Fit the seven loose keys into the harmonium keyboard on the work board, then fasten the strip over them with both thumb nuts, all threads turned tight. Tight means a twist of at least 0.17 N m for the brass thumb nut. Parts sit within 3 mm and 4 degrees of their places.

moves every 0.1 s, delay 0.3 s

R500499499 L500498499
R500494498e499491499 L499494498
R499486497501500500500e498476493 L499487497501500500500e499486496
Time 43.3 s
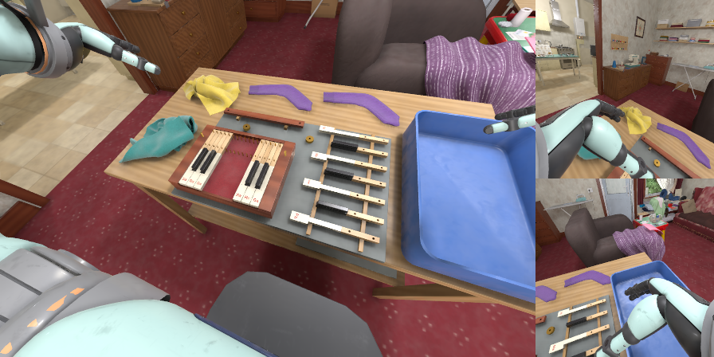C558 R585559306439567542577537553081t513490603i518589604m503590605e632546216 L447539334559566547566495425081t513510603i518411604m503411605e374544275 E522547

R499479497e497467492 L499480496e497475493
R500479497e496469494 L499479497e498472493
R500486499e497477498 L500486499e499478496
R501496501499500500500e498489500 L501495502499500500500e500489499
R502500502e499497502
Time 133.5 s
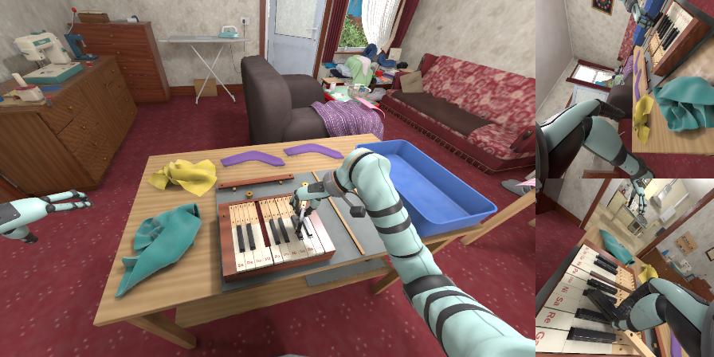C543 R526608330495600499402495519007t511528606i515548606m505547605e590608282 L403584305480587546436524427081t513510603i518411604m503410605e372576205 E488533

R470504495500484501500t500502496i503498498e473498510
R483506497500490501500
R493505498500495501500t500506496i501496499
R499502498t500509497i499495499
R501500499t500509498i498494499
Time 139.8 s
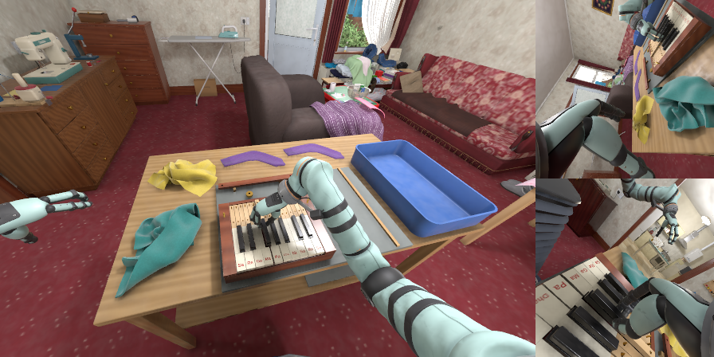C543 R503617326489599501402490482006t511528604i518546606m505548605e570613286 L403584305480587546436524427081t513510603i518411604m503410605e372576205 E488533

hold
Rt499496500i500507500m500507500
R501499499t499493500m501508499
Rt499491500i499508501m501508499
R501499499499500501500t499495500i500506500m500505500
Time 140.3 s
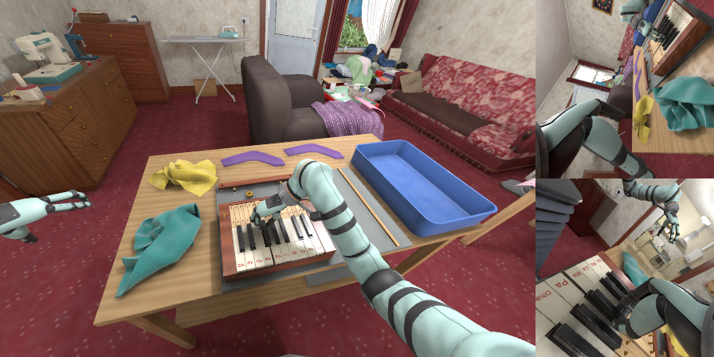C543 R503618326489599501402490482007t511528604i518546606m505548605e570613285 L403584305480587546436524427081t513510603i518411604m503410605e372576205 E488533

Rt500499500i500502500m499501501
R502499500500500500500t501501501i501499500m499499501
Rt502503501
Rt502504501m500498500
Ri500499500
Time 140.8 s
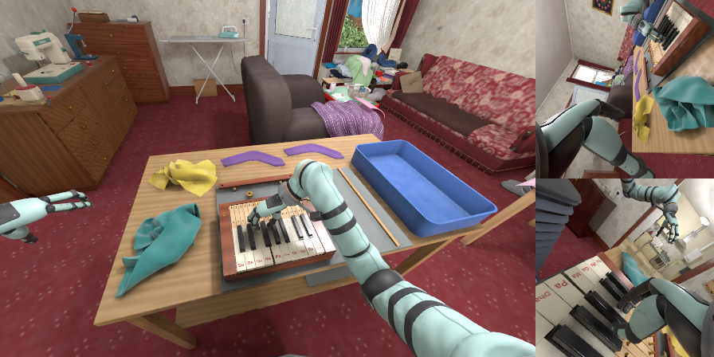C543 R503618326489599500402489482020t510523603i518555606m505556605e570613285 L403584305480587546436524427081t513510603i518411604m503410605e373576205 E488533

Rt499500500
Rt499498500
Ri499501499
R501496499t502497500i501502499m501501500
R501485499t502492500i501508499m501507500e499495507
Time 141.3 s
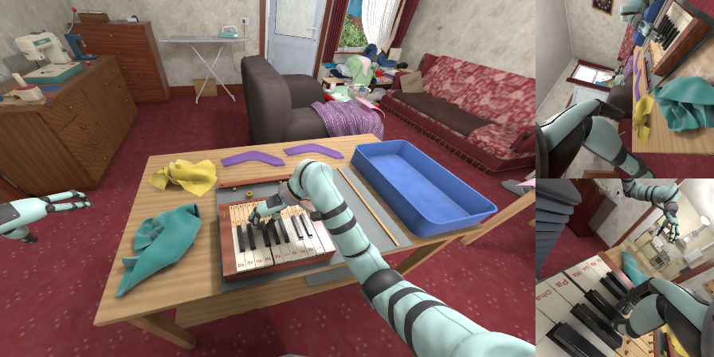C543 R503618327489599500402489482015t511526604i519553606m505554605e570613285 L403584305480587546436524427081t513510603i518411604m503410605e372576205 E488533

R500475502500502500500t501491500i501509500m501508500e500490513
R499475515500513500500i501507500e497488514
R497479529499524499500t500497500e491490512
R496487536499528499500e486493509
R496494538499530500500e484496506
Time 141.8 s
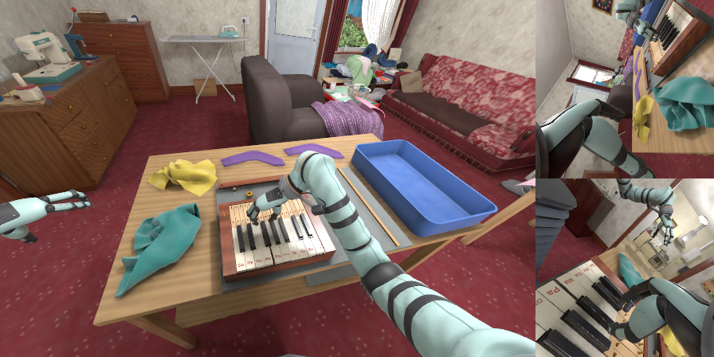C543 R503611328489599501402489486030t512518605i520561605m506561605e570611288 L403584305480587546436524427081t513510603i518411604m503410605e372576205 E488533

R496498538500530500500e483497504
R496499538500531499500e482496505
R496499538500531499500e482494507
R496498538500531499500e482491508
R496498538500531499500e481488510
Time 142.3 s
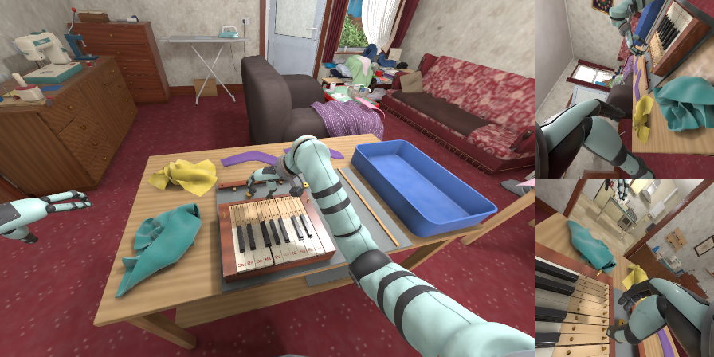C543 R500607348492600503408492539034t513516605i520563605m506562605e563607293 L403584305480587546436524427081t513510603i518411604m503410605e372576205 E488533

R496499538501531499500e480485511
R496502538501530499500e485481514
R496507537501530499500e488477515
R498519532501526499500e488483510
R499529524501520499500
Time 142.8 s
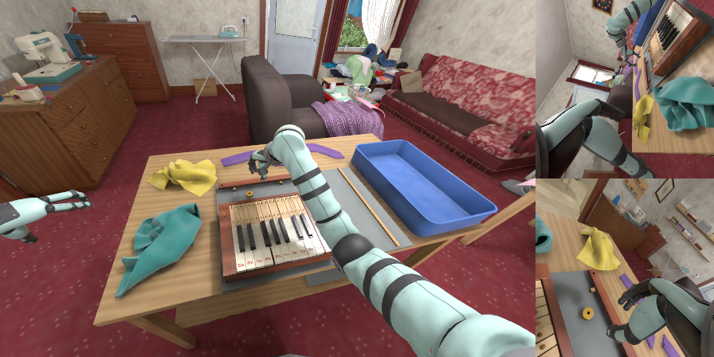C543 R498608370496600503444495583034t513516605i520563605m506562605e553601298 L403584305480587546436524427081t513510603i518411604m503410605e373576205 E488533

R499528513501511500500
R500520504501504500500e500499501
R502511500
R502503499
R501500499
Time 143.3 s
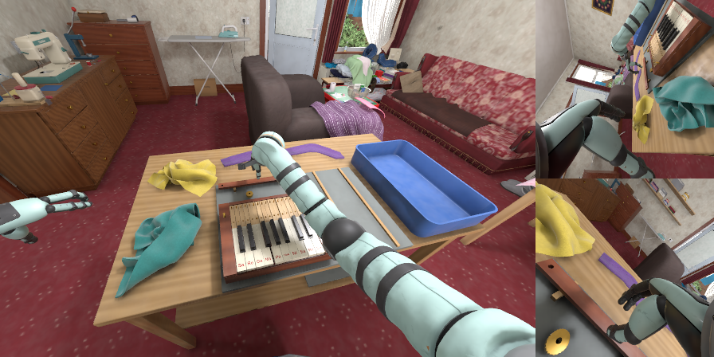C543 R496620383499600504477496597034t513516605i520563605m506562605e547593302 L403584305480587546436524427081t513510603i518411604m503410605e373576205 E488533

hold
hold
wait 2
R502507499
R503516499500500501500
R502516499
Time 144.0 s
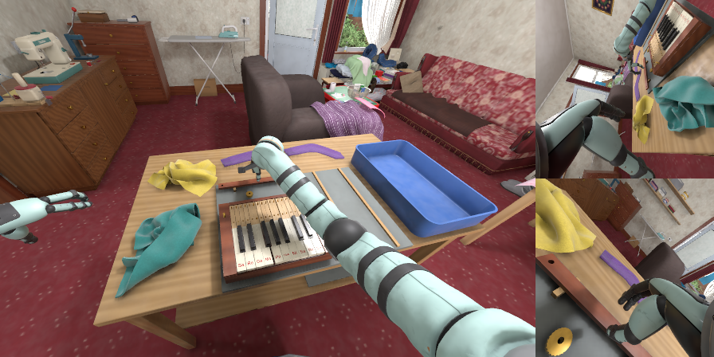C543 R496622383500600504477496597034t513516605i520563605m506562605e548594302 L403584305480587546436524427081t513510603i518411604m503410605e373576205 E488533

R501511499
R501505498
hold
hold
hold
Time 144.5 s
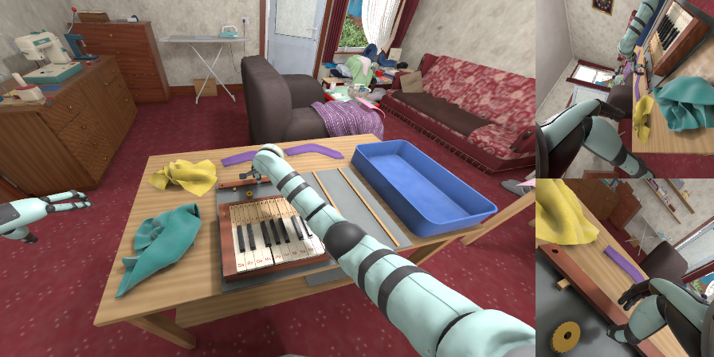C543 R496629383499600504477496597034t513516605i520563605m506562605e548595301 L403584305480587546436524427081t513510603i518411604m503410605e373576205 E488533

Rt501510500i498492500m498491500
hold
Ri498491500m498492500
Rt501506500m499495500
Rt501509499i499492499m499492499
Rt501513497i499490498m500490498
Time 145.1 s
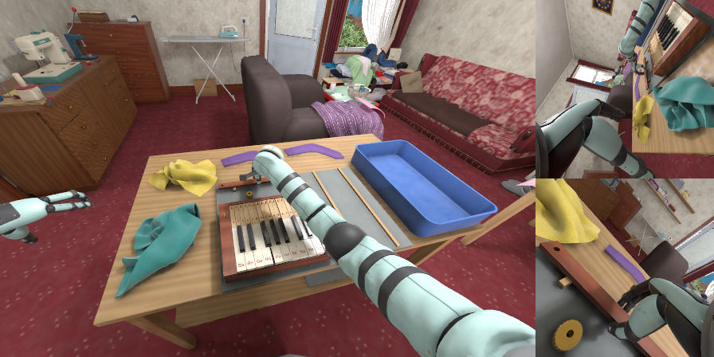C543 R496629383499600504477496597022t513522605i519557605m504556605e548596301 L403584305480587546436524427081t513510603i518411604m503410605e373576205 E488533

Rt502516496i499488498m500489498
Rt502518495i499487496m501488496
Rt502520495m501488495
Rt502521494i499491496m502490494
hold
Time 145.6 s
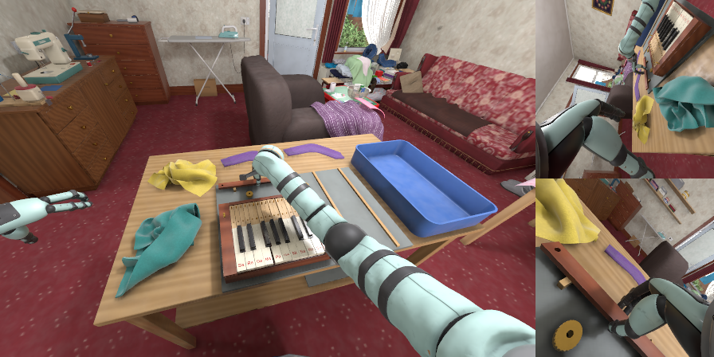C543 R496629383499600504477496597019t513522606i518553606m503553607e548596301 L403584305480587546436524427081t513510603i518411604m503410605e373576205 E488533

hold
R501486499
R501472499
R502458494
R504452486
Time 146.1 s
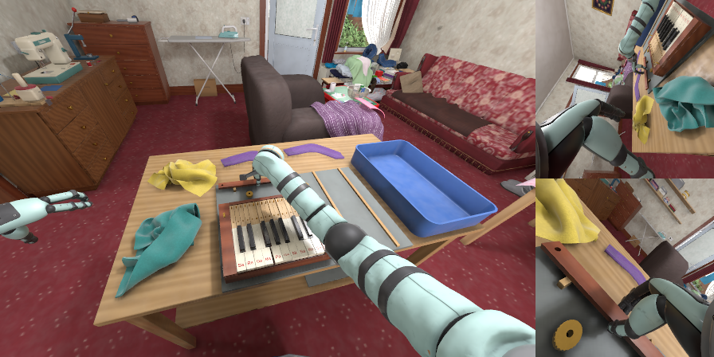C543 R496629383499600504477496597019t513521606i517552605m504552605e548596301 L403584305480587546436524427081t513510603i518411604m503410605e373576205 E488533

R507462470500499500500
R511477455500499500500e511523485
R514489448500499500500e521526483
R515496446500499500500e518527479
R513500448499499500500e510527474
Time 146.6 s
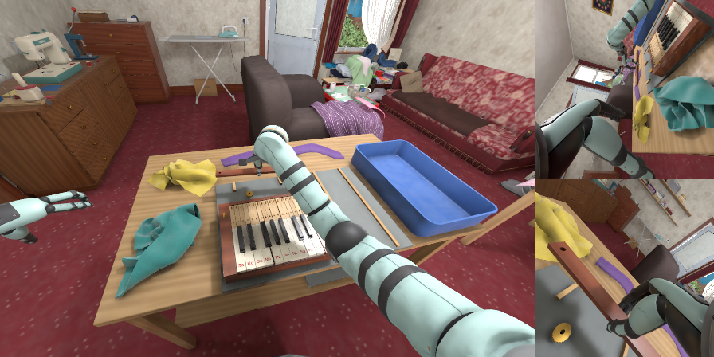C543 R498610376498600505476495597018t515521606i517553605m505552605e549597300 L403584305480587546436524427081t513510603i518411604m503410605e373576205 E488533

R511503454499499500500e509522477
R508505466499499500500e509515483
R506507479
R503506490
R501503496
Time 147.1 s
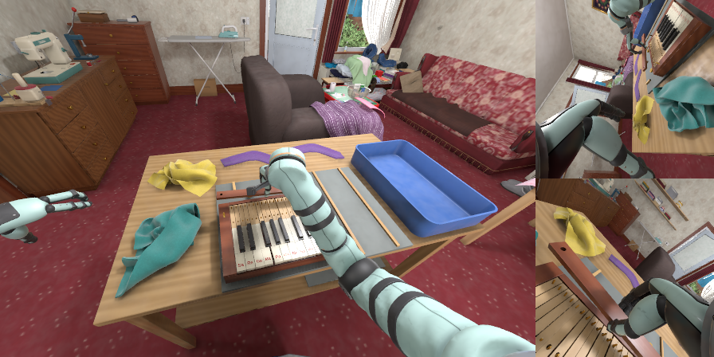C543 R505608349497600506475493597018t515521606i517553605m505552605e558611288 L403584305480587546436524427081t513510603i518411604m503410605e372576205 E488533

hold
R501500499
hold
hold
hold
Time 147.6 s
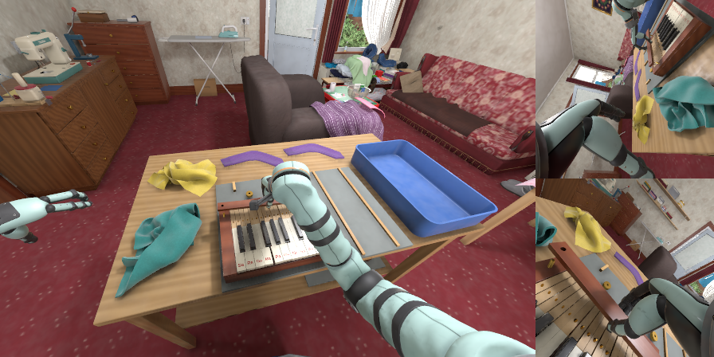C543 R506611344498600505474494596018t515521606i517553605m505552605e560614284 L403584305480587546436524427081t513510603i518411604m503410605e372576205 E488533

R502499499499498500500
R502500499498497500500
R501500500498497500500
R502500500498497500500
R502501500498497500500
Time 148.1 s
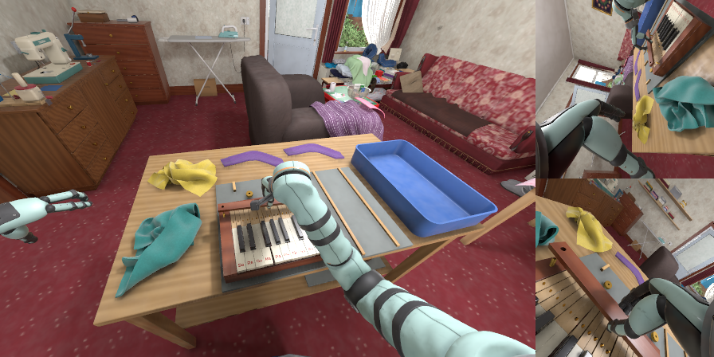C543 R506611344498600504472495596018t515521606i517553605m505552605e560614284 L403584305480587546436524427081t513510603i518411604m503410605e373576205 E488533

R502501500498497501500
hold
R501499499499499500500
hold
hold
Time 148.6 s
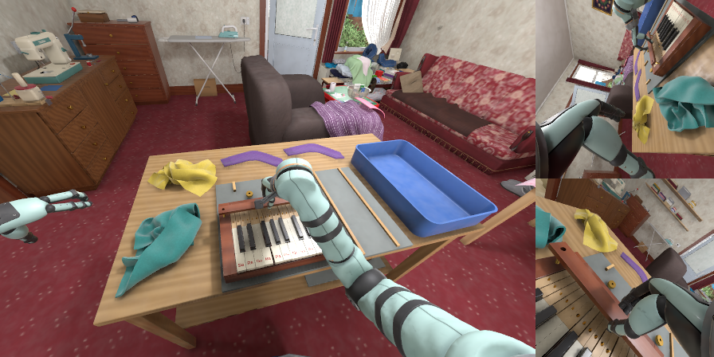C543 R506613344497600500467499594018t515521606i517553605m505552605e561614285 L403584305480587546436524427081t513510603i518411604m503410605e372576205 E488533

hold
R501501499
R501504498
R502505498
R502505499
R501503500
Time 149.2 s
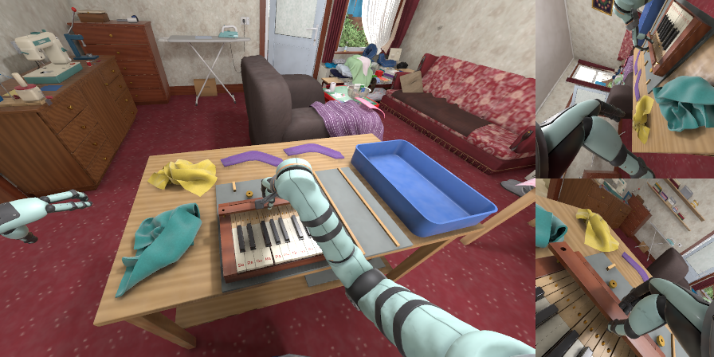C543 R506613344497600499466500594018t515521606i517553605m505552605e561614285 L403584305480587546436524427081t513510603i518411604m503410605e372576205 E488533

hold
R501499499
hold
hold
R501494499
R501491499500500499500
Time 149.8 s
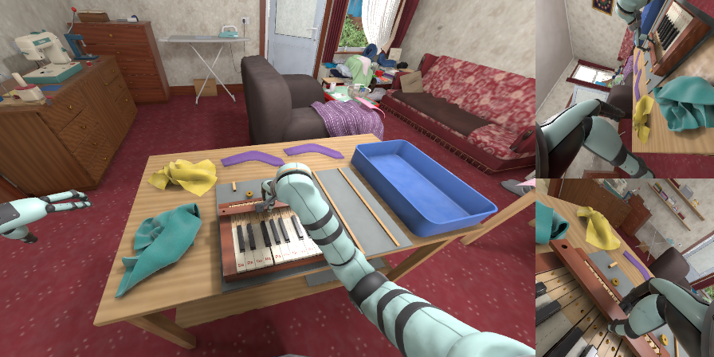C543 R506616344497600499467500594018t515521606i517553605m505552605e562615284 L403584305480587546436524427081t513510603i518411604m503410605e372576205 E488533

R501490499
R501490500
R501493500
R501496499
hold
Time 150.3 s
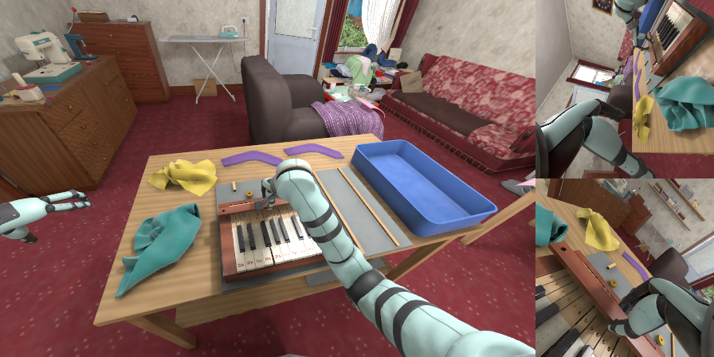C543 R506613344498600499466500594018t515521606i517553605m505552605e561614285 L403584305480587546436524427081t513510603i518411604m503410605e373576205 E488533

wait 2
R500499499
R500500499499501500500
hold
R501499499
R501499499500500499500
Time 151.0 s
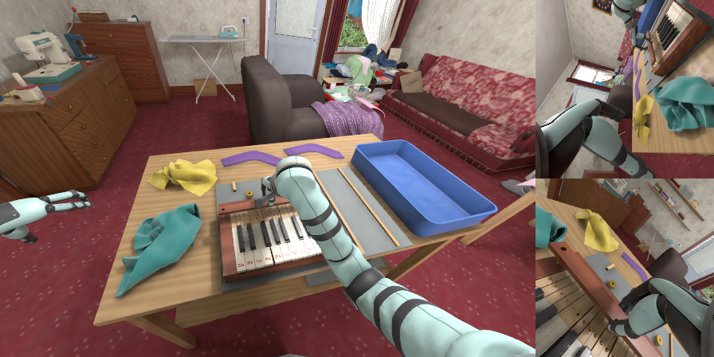C543 R506612344498600499467500594018t515521606i517553605m505552605e560614285 L403584305480587546436524427081t513510603i518411604m503410605e372576205 E488533

hold
hold
R501501499
R502503498
R502505499499500500500
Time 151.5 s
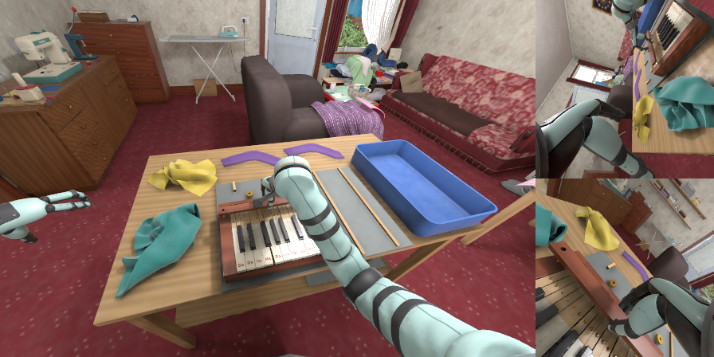C543 R506612344499600498467501595018t515521606i517553605m505552605e559614285 L403584305480587546436524427081t513510603i518411604m503410605e372576205 E488533

R502505499
hold
R501502499
hold
hold
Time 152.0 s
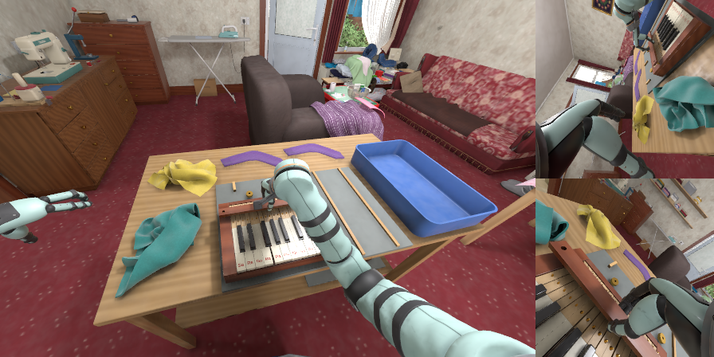C543 R506615343499600498467502594018t515521606i517553605m505552605e560614285 L403584305480587546436524427081t513510603i518411604m503410605e372576205 E488533

R502498499
R502494499
R501491499
R501490499
R501493499
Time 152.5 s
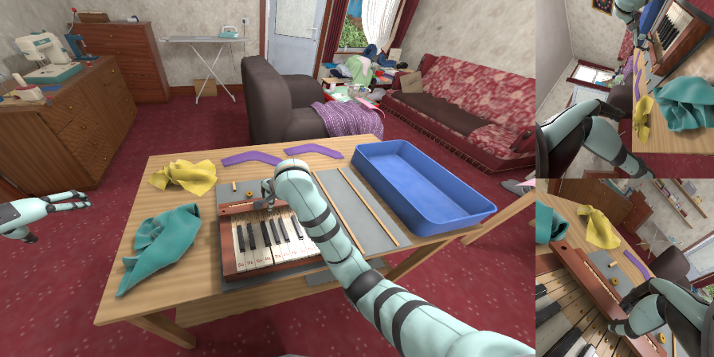C543 R506614343499600497467502594018t515521606i517553605m505552605e560614285 L403584305480587546436524427081t513510603i518411604m503410605e372576205 E488533

R501496499
R501497500
hold
hold
hold
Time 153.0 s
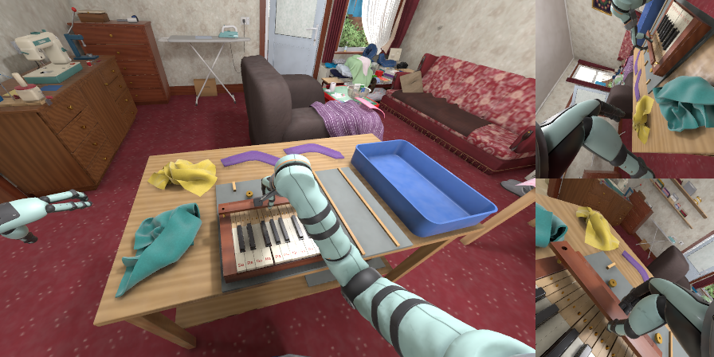C543 R506612343499600497467502594018t515521606i517553605m505552605e558613286 L403584305480587546436524427081t513510603i518411604m503410605e372576205 E488533

R501501500501499501500
R501502500502498502500
R501501500
R501500500
hold
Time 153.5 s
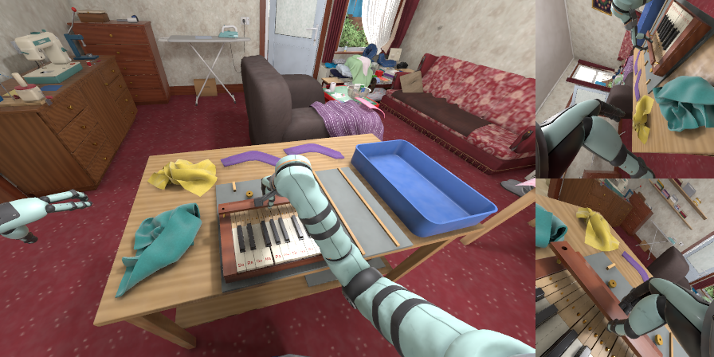C543 R506612344499600498466501594018t515521606i517553605m505552605e559613286 L403584305480587546436524427081t513510603i518411604m503410605e373576205 E488533

hold
hold
R501501499499499500500
R501504499
R502506500
R502506500
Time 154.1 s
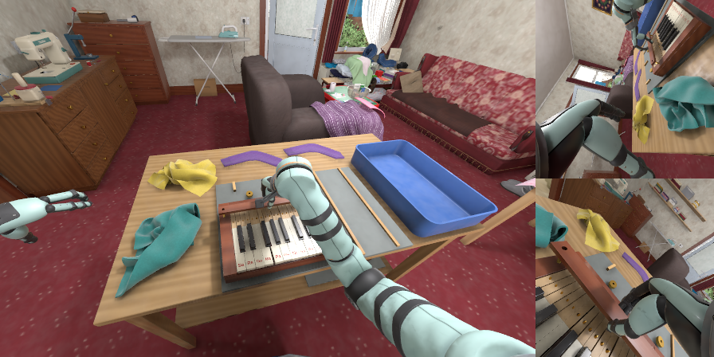C543 R506613344498600499465500594018t515521606i517553605m505551605e560614285 L403584305480587546436524427081t513510603i518411604m503410605e373576205 E488533

R501503499
hold
R501499499500500500500
hold
hold
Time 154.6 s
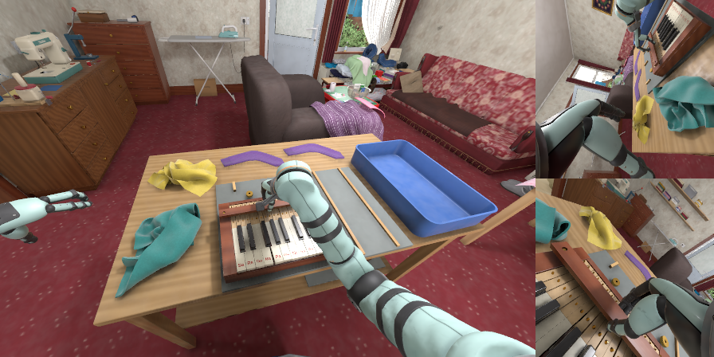C543 R506616344498600498465501594018t515521606i517553605m505551605e562614284 L403584305480587546436524427081t513510603i518411604m503410605e372576205 E488533

hold
R501500499
R501503499500500499500
hold
hold
hold
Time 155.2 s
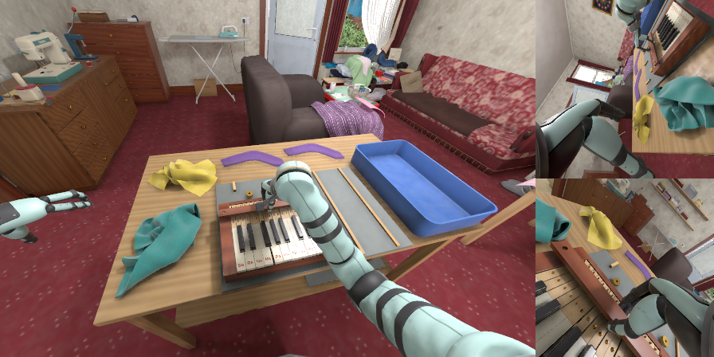C543 R506616344498600498465501594018t515521606i517553605m505551605e562614284 L403584305480587546436524427081t513510603i518411604m503410605e372576205 E488533

Rt496486499i500507500m501509500
Rt496484498i499508500m501508499
Rt497483498i499507499m501508498
R501499499t498492498i500504500m500505500
Rt499501499i501499500m499500501
Rt499506501m498498502
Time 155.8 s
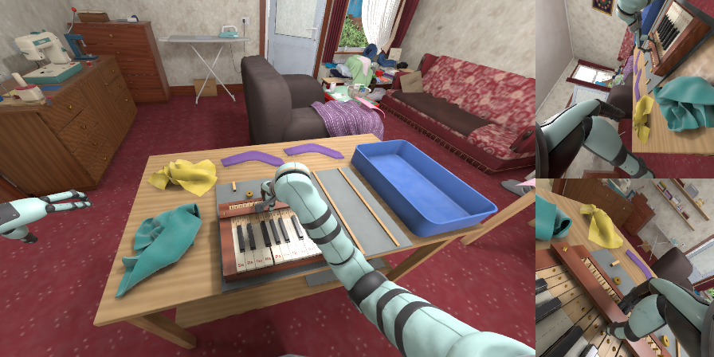C543 R506617344499600498465502594030t513514605i516557605m505557604e562615284 L403584305480587546436524427081t513510603i518411604m503410605e372576205 E488533

Rt499507501i501497500
hold
Rt500504500
hold
hold
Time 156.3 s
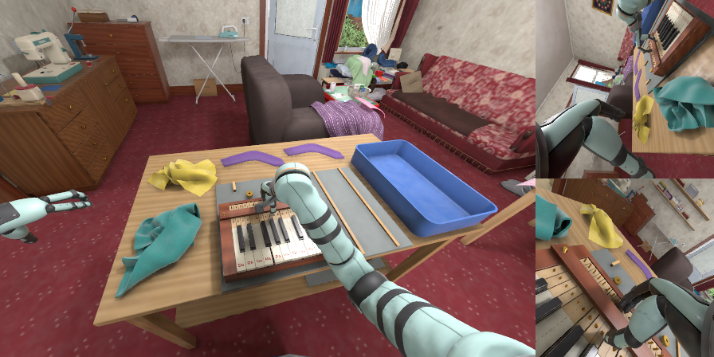C543 R506617344499600498465502594035t511511604i517559605m504559605e562615284 L403584305480587546436524427081t513510603i518411604m503410605e372576205 E488533

hold
hold
hold
Li501500500m501500500
Li502500500
Lm502500500
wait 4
R502486499 L512501507499497499500t500498501i500506501m500503500
R506472499501499500500 L524504516498494497500t500492501i500511501m500508500
R517464498504494499500e505491511 L534507524497491495500t500488501i500514501m500512500e501503543
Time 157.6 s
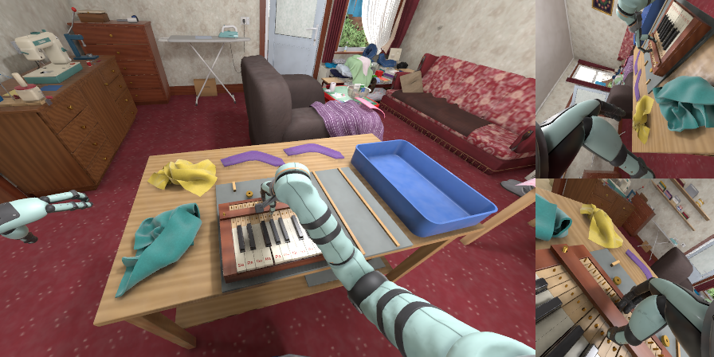C543 R506617344499600498465502594031t511514604i517558605m503558605e562615284 L403584305480587546436524427081t513510603i520411604m506410605e372576205 E488533

R529460496508489497500 L543509530496489494500t500488501i500512500m500512500e508512558
R540466494511486496500 L548509532496488494500i500511500m500512500e516517565
R548474492512483495500 L548508532496487494500t500495499i500511500m500512500e524520566
R552478491513481494500e543500489 L548508532496487494500t500497498i500504500m500512500
R553480491514481494500e542501484 L548509533496488494500t500493499i500505500m500505500
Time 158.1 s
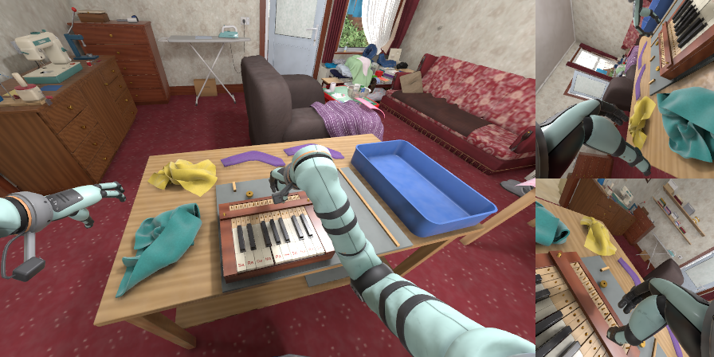C543 R515601343502600507454494589031t511514604i517558605m503558605e564612288 L419589317480591537450523417060t513498606i520427605m505423605e373577223 E488533

R553481492514481495500e540501481 L548510533496488494500t500490500m500504500
R553481492514481495500e535500479 L547510532496487493500t500497500i500504500
R549482492513482495500e528499480 L546510532496487493500t501487499i500508499m500509498
R544484493512484495500e522498484 L547510532496488494500t500497500i501500500m500501500
R533488495509488496500e515498489 L546510532496488494500t500492499i500502499m500503499
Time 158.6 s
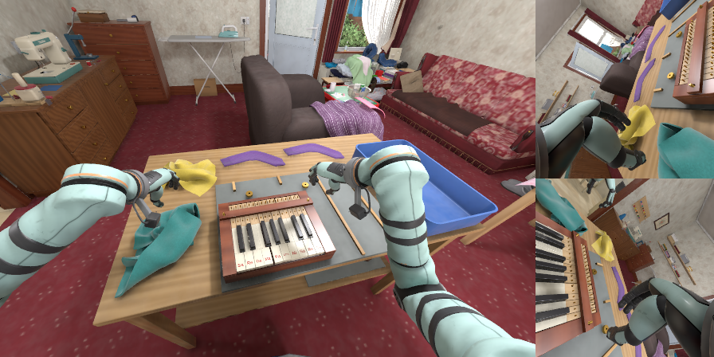C543 R543590340504594534426480564031t511514604i517558605m503558605e586611281 L443595335484596524474519405040t513489605i520436606m505435605e390586256 E488533

R522492497506493497500e510498494 L545511532497487494500t499502500i500496500m500497501
R511495498503496498500e504499497 L545511532497487494500i500498500
L545511531496488494500
L543515530497488494500
L540522527498489494500m500499500
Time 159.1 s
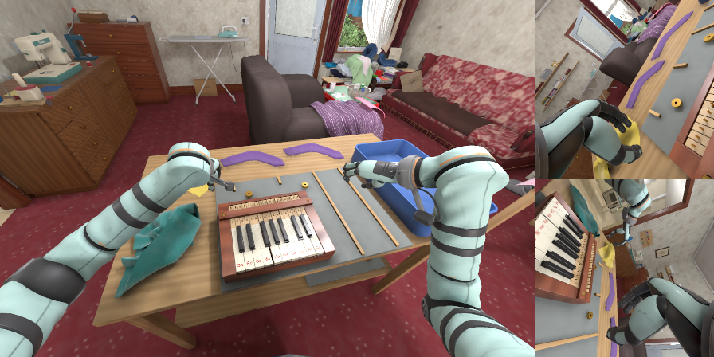C543 R561584338500586550412476541031t511514604i517558605m503558605e597611273 L468602353490599512500512401031t513482604i520438605m505439605e417588277 E488533

L529531519499492495500
L517538511500495497500
L507532504
L502521500
L500511498500500499500
